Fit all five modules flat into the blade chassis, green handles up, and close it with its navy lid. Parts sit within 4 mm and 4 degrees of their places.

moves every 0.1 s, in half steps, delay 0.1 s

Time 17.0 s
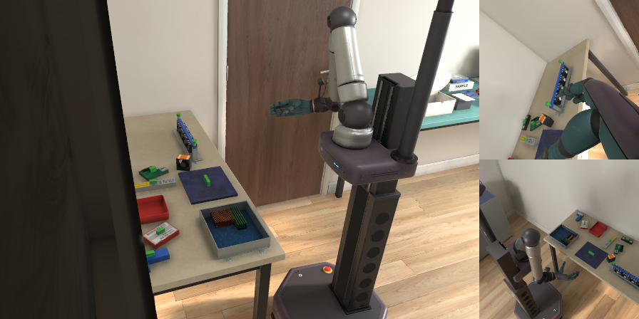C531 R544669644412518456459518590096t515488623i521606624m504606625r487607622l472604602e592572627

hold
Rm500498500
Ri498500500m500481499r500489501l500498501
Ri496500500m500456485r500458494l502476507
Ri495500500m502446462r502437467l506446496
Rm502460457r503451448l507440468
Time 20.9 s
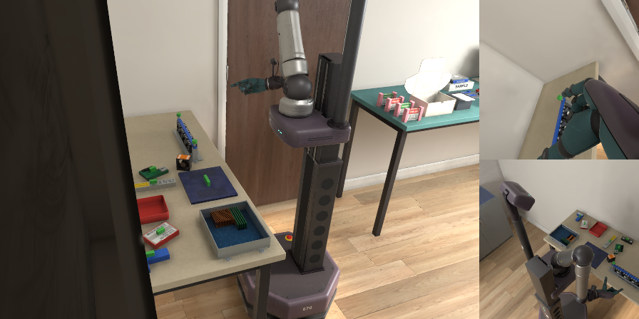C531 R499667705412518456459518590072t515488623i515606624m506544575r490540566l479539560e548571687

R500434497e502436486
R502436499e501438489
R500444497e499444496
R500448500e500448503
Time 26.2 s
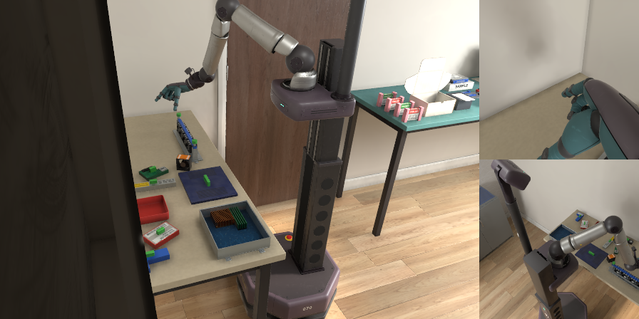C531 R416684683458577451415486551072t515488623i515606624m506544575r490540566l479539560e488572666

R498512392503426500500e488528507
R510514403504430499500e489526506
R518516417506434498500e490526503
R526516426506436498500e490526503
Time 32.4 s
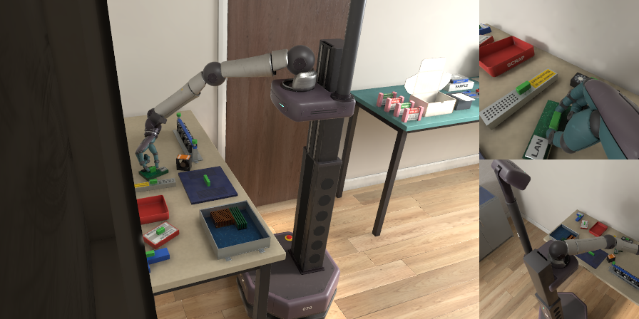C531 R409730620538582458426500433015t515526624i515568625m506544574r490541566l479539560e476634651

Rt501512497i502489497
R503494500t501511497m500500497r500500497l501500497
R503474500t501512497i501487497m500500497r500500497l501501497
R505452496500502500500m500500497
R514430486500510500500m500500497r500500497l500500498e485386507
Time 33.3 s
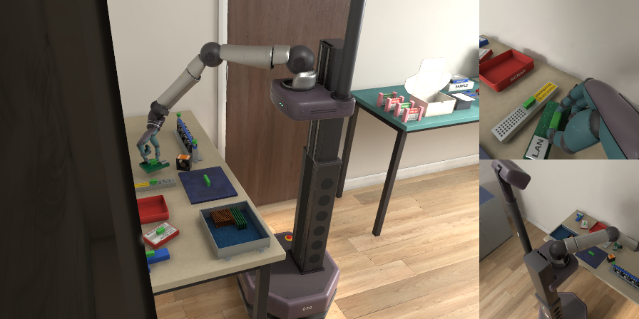C531 R412717616533582454420499440013t515527624i515567625m506544567r491540559l479540553e474611652

R583466419502542499500
R575480430502536499500
R564488442502532499500m500501499r500501499l500501499e520472551
R556490445499530498500e518492558
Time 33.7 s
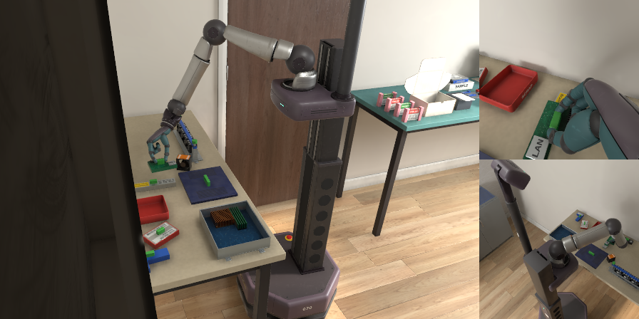C531 R424710603521583448408499461013t515527624i515567625m506544564r490541557l479541551e477592655

R556492445499528498500e509490521
R556494445499528498500e496474453
R556498445502530499500e489460389
R553498445502534499500e491458357
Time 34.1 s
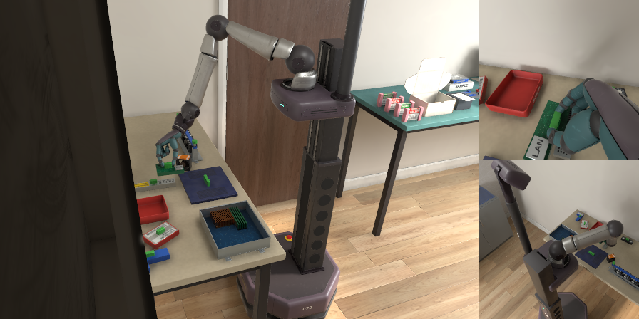C531 R433709594513582445403500477014t515527624i515567625m506545563r490542556l478542551e479589659

R553498445501536502500e499464340
R562496433500544500500e510474329
R575498420501552502500e521486323
R588498408501560502500
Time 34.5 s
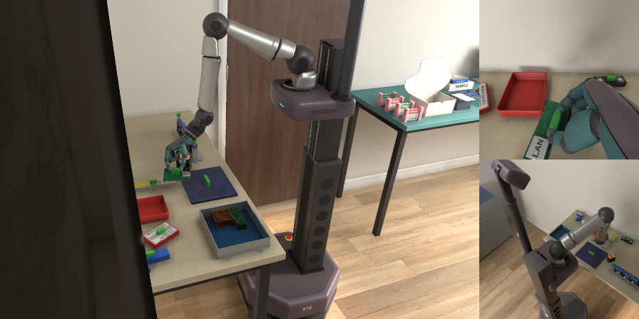C531 R443709582500582443400500501014t515527624i515567625m506545563r490542556l478542551e479582626

R597500400501566502500
R605500394500570500500
R610500387502572499500
R613500382502574499500
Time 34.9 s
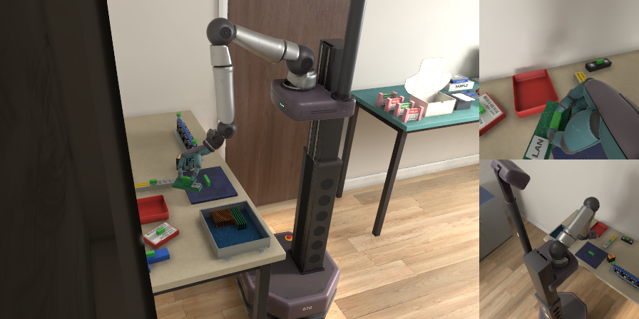C531 R456709567481582446405500533014t515527624i515567625m506545563r490542556l478542551e485582604

R615500378500574500500
R617502377499572498500
R617502377499568498500
R614506379500562497500
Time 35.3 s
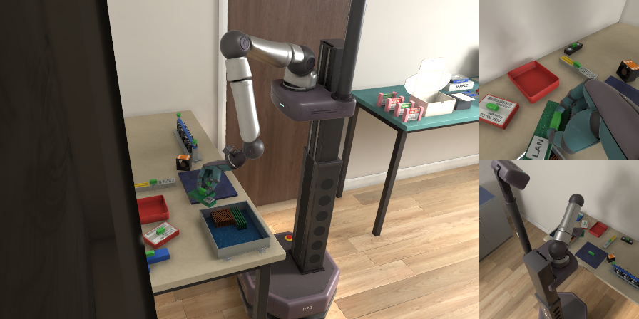C531 R474709547461582459427499568014t515527624i515567625m506545563r490542556l478542551e498588581

R609516386500556497500
R594528403500548497500
R569540430500538500500
R542540459500524500500
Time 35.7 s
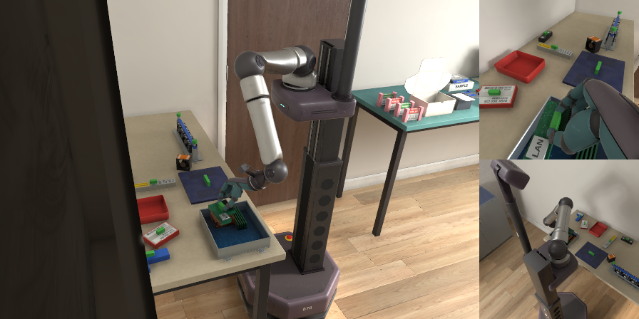C531 R491711528450583475454500589014t515527624i515567625m506545563r490542556l478542551e510601567

R519526482
hold
hold
R501498502498500501500
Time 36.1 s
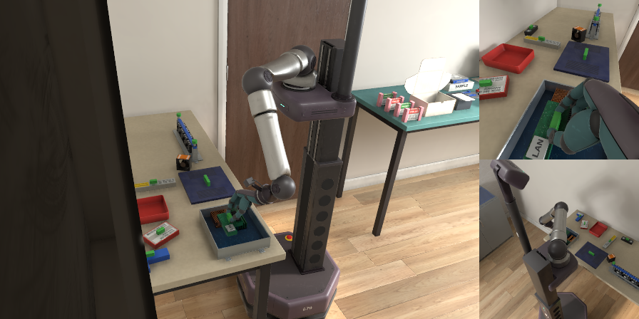C531 R496717523448583481464499593014t515527624i515567625m506545563r490542556l478542551e515610562

hold
hold
hold
R498498501500502500500
R496500498
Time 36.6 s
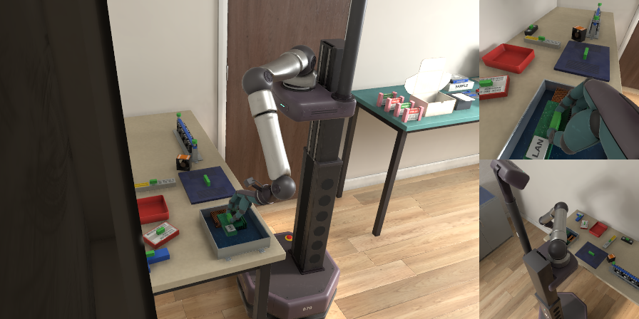C531 R496717523447583480464500593014t515527624i515567625m506545563r490542556l478542551e515610562

R496502498500504500500
R500508500
R501510502
R501512502500500500500
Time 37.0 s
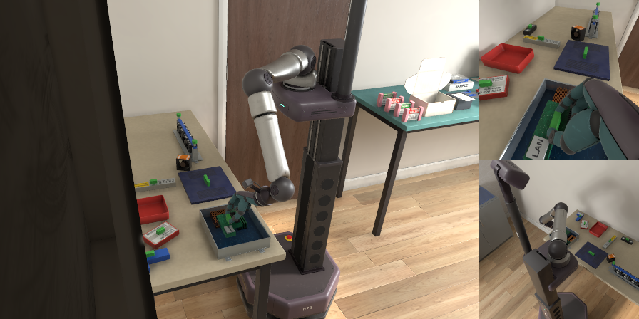C531 R496718522447583481466499594014t515527624i515567625m506545563r490542556l478542551e515612562

R500512503
R500512503
R501512504t503512497r500501499
R502512503
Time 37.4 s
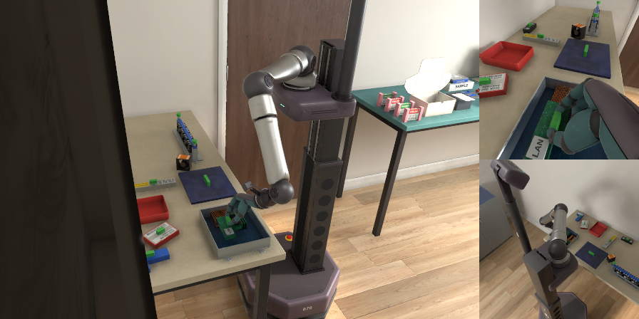C531 R495720522447583481466499594014t515527624i515567625m506545563r490542556l478542551e516614562

R502512503
R501512502
R501510502
R501510502t500512497
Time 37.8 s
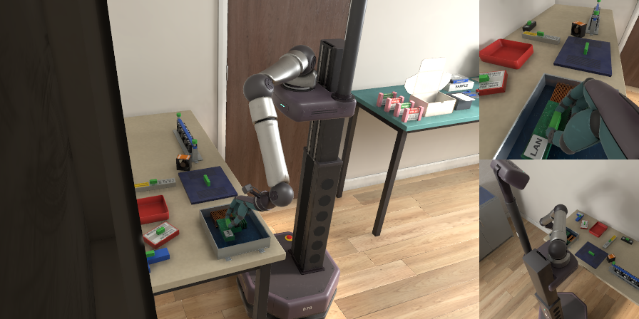C531 R496722522447583481466499594014t516527624i515567625m506545563r490543556l478542550e516616562

R502512503
R502512503
R502512503
R501512502
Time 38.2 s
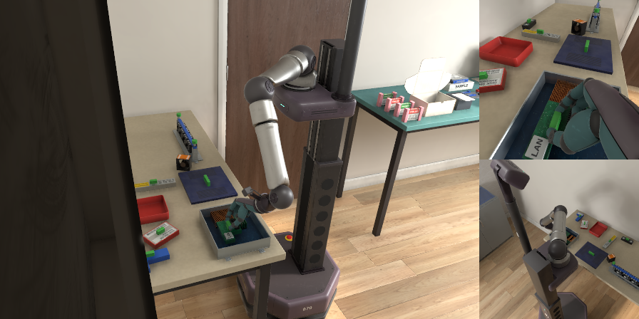C531 R496725522447583481466499594014t515527624i515567625m506545563r490543556l478542550e517618561

R500512503
R500512503
R501512504
R502510503
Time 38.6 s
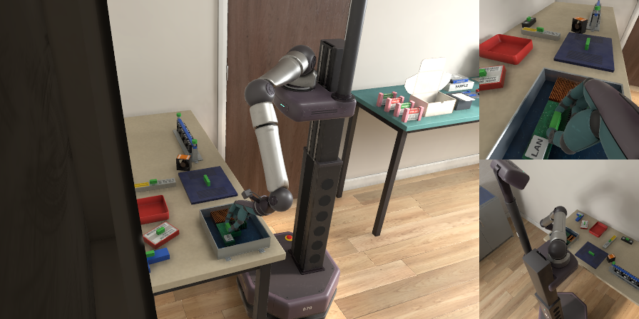C531 R495727522447583481466499594014t515527624i515567625m506545563r490543556l478542550e517620561

R502506503
R501502502
hold
hold
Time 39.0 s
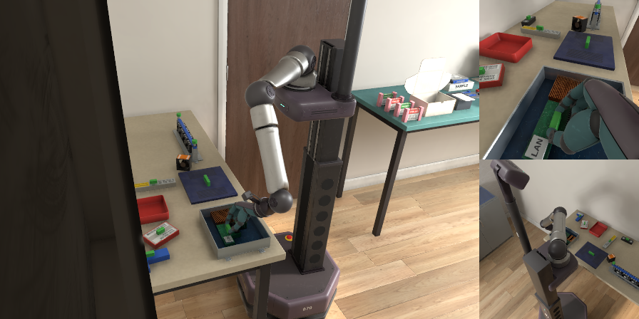C531 R496729522447583481466499594014t515527624i515567625m506545563r490543556l478542550e518621561

hold
hold
R501498504
hold
hold
R501498504
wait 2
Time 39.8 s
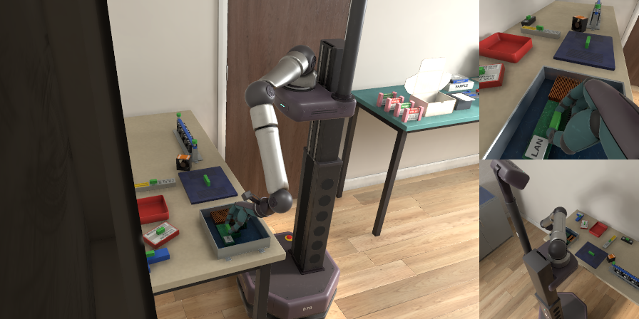C531 R495729523447583481466499594014t515527624i515567625m506545563r490543556l478542550e518621561

hold
Rt500506499i501493499
Rt500501500i500499500
Rt500498500i500502500
Rt500496500i500504500
Rt500496500i500504500
Rm500500501r500500501l500500501
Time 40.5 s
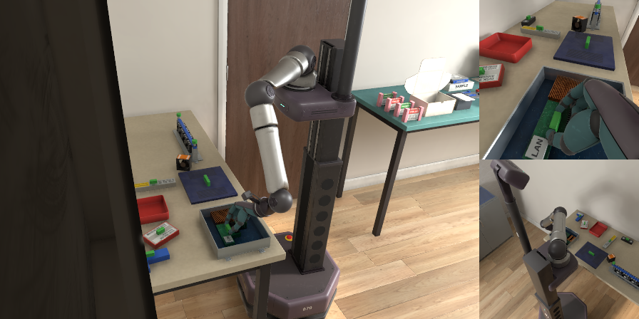C531 R495729523447583481466499594019t515524624i515571626m506545563r490543556l478542550e518621561

Rt500498500i500502500m500499505r500498504l501497503
Rt500498500m500498507r500499504l500499504
Rm500499507r500498506l501498504
Rm500500506l500499505
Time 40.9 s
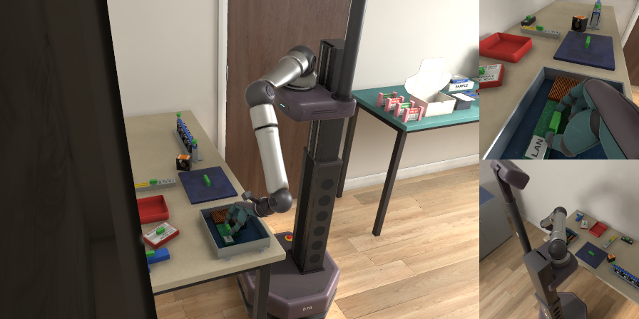C531 R495729523447583481466499594022t515521624i515573626m506543570r490541561l478540554e518621561

R501488502r500500504
R501466502r500500502l500501503
R493438511m500500501r500500502l501500502
R473414527r500500502
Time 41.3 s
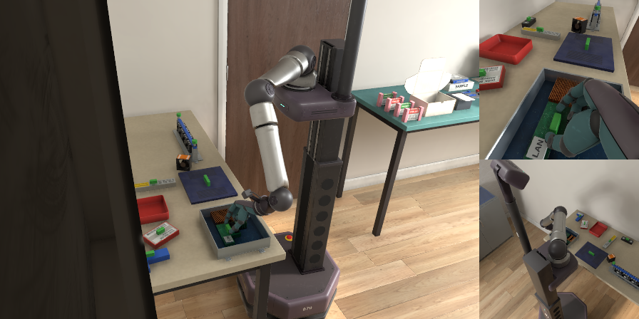C531 R495726522447583481466499594023t515521624i515573626m506543573r490540564l478539559e517620561

R444410552500498500500l500500501
R417424576
R398446594500498500500
R387466602
